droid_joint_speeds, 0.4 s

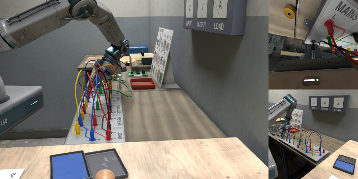R joints -18 61 48 86 -24 88 -148, 342 344 57, -52 -38 -77, 63 -78 -4, 11. Torso joints 540. Base. Camera 695 -800 354, -13 96 -26, 99 14 -1

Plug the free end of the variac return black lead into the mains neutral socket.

[-0.01, 0.04, -0.02, -0.01, -0.02, -0.03, 0.00, 0.94, -0.001, 0.000, 0.000, 0.000]
